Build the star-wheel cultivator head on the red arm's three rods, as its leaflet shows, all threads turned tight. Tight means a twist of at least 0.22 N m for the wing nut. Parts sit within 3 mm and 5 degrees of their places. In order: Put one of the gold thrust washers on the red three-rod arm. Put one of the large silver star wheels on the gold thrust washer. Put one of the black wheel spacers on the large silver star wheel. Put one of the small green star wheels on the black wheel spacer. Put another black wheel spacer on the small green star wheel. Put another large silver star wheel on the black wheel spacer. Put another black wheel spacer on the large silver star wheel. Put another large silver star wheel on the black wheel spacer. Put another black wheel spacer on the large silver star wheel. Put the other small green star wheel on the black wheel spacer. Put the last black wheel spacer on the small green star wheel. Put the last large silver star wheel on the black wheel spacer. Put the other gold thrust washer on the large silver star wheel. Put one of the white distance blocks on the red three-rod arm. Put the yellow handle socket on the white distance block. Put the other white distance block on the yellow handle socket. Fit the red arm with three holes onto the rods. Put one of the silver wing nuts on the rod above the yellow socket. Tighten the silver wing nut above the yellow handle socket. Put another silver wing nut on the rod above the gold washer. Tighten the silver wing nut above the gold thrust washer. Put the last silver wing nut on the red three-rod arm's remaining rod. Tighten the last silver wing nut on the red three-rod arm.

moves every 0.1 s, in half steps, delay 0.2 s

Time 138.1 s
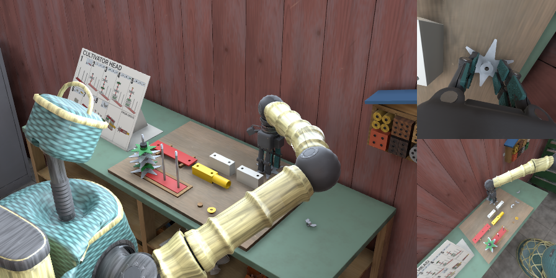C533 R553790656500600500567500574033e570712538

hold
hold
R493472501500500500492
R481444501
R453424503e481464501
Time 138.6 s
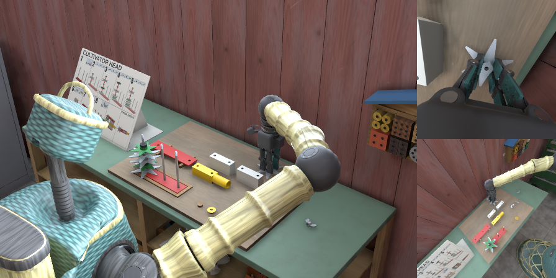C533 R553789655500600500567500574021e569710538

R427420502e477460506
R410426502e471456512
R402432502e469456515
R400436501e466458518
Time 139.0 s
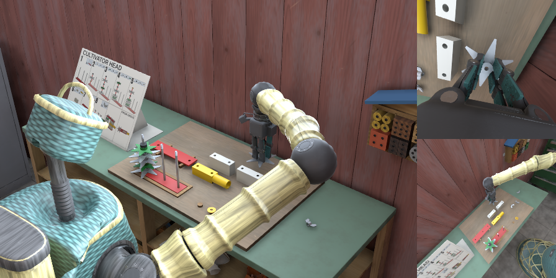C533 R541773656500600500567500574021e564701539

R402436502e463458519
R399436503e461458522
R399436503e458458523
R397442502e456460524
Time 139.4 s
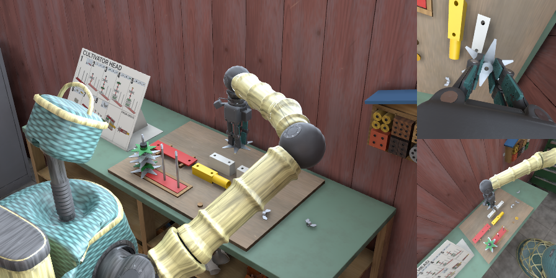C533 R520759656500600500567500574021e556692543

R393450502e454464528
R389464505e452468531
R385478503e451472537
R381492503e450476539
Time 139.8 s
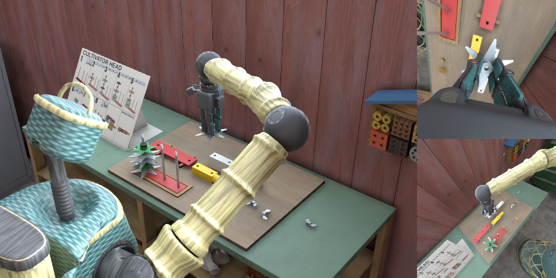C533 R496747657500600500567500574021e546684549

R381498503e446478542
R381500503e442480542
R383500504e440482541
R388502502e440486541
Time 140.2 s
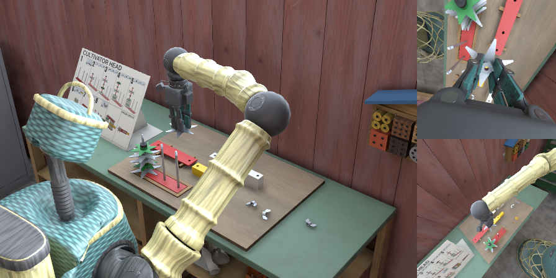C533 R470746657500600500567500574021e534678558

R397504502e444488538
R425514501e459494530
R453522500e477502522
R479516500
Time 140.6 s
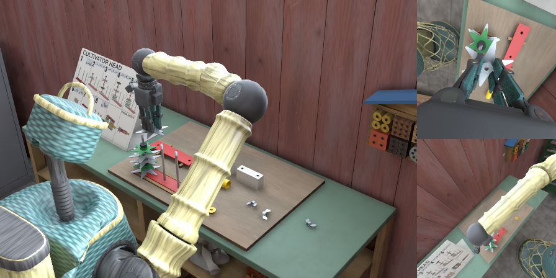C533 R447747658500600500567500574021e522675566

hold
hold
hold
hold
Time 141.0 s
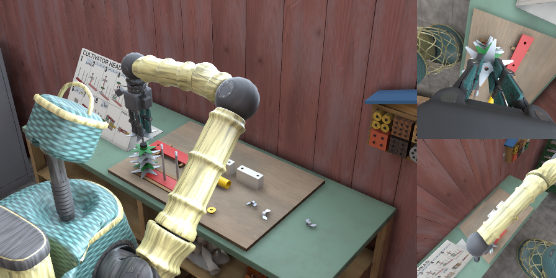C533 R443750658500600500567500574021e520676568

hold
hold
R501500498
hold
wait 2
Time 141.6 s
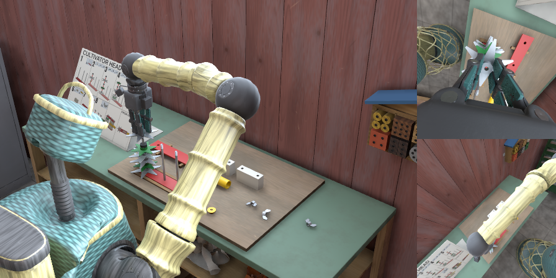C533 R443750658500600500567500574021e521676568

R499502502
R500506500
R500510500
R500510500
R500510500
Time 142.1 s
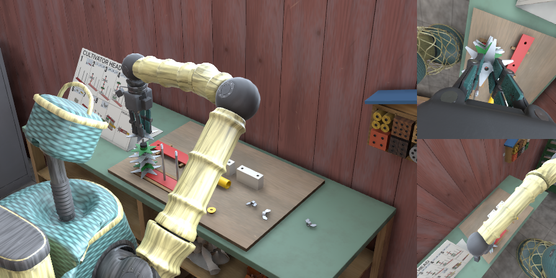C533 R443751658500600500567500574021e521676568

R500510500
R500510500
R500510500
R498510499
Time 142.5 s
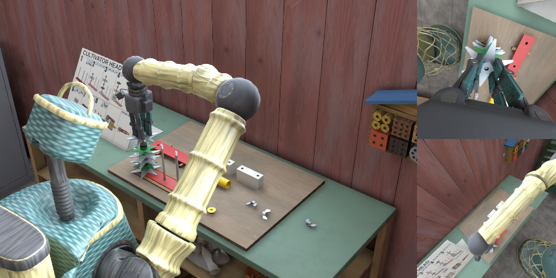C533 R443753658500600500567500574021e521677568

R498510499
R500508500
hold
hold
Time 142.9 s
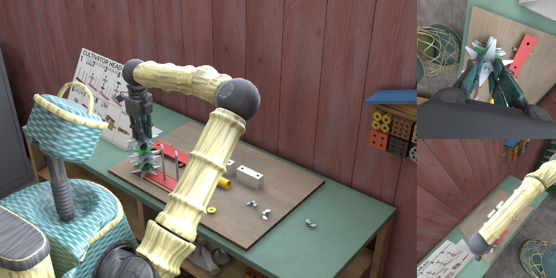C533 R443756658500600500567500574021e521677569

hold
R498510499500500500510
R499520497
R501520498e505512507
R500516500500500500506
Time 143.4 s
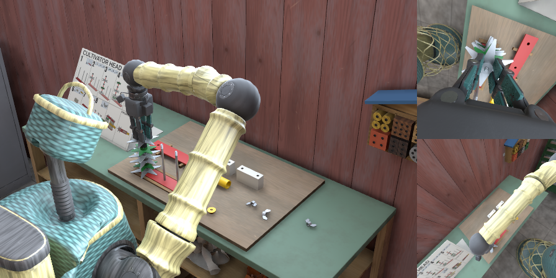C533 R443757658500600500567500574030e521678569

R500510500
hold
hold
hold
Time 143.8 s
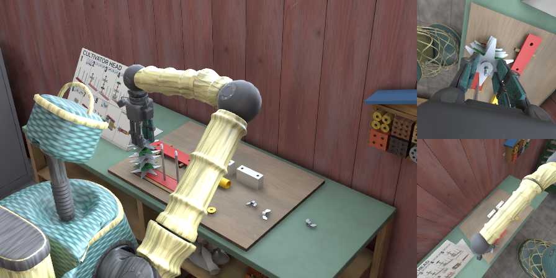C533 R443760658500600500567500574037e522679570

R506476492
R519450481
R542440454e538478445
R564444434500500500503e557480426
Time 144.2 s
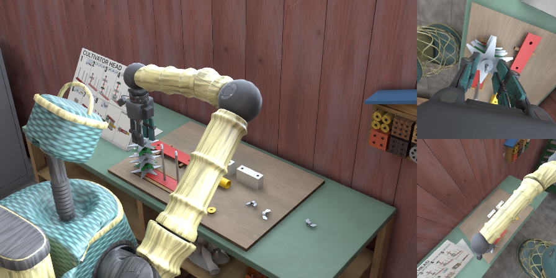C533 R445755656500600500567500574037e523677567

R578452426e565482412
R579458419e565488408
R580466418e566496406
R582480417e566504406
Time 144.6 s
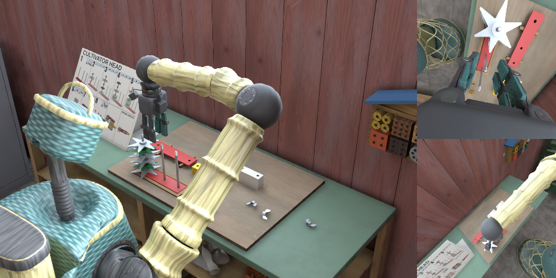C533 R460744641500600501567500574040e537673548

R581512420e564516414
R574546424e563528424
R568570432e561536435
R563580436498500499503e558540442
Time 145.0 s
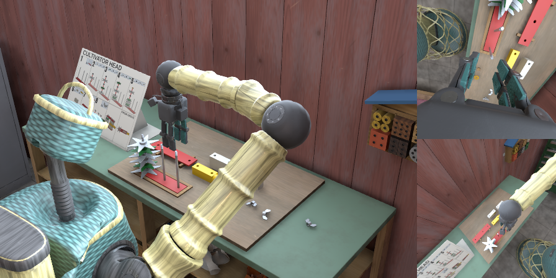C533 R477746623500600501567499574040e551676529

R560584437e552544444
R558582438e549546442
R557582440e546548443
R555580443e542546445
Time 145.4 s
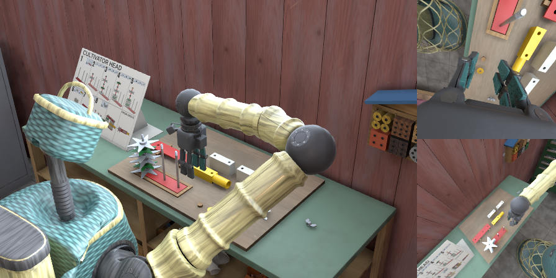C533 R491764609500600501567500574043e563686515

R544568455e533540459
R529552470
R512530486
R502508496
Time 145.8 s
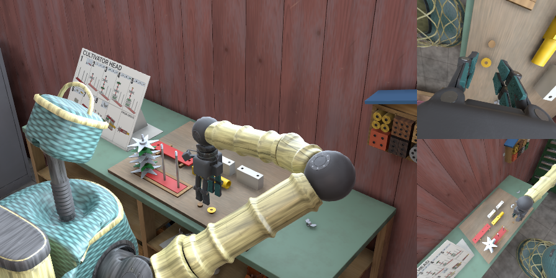C533 R501780599500600500567500574043e571695506

hold
hold
hold
R501520503
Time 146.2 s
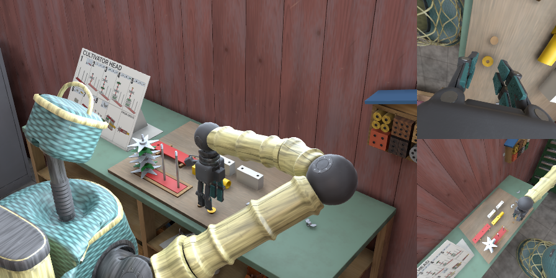C533 R501781599500600500567500574043e571695505

R502538505
R500542504
R499534502e507518513
R498518499
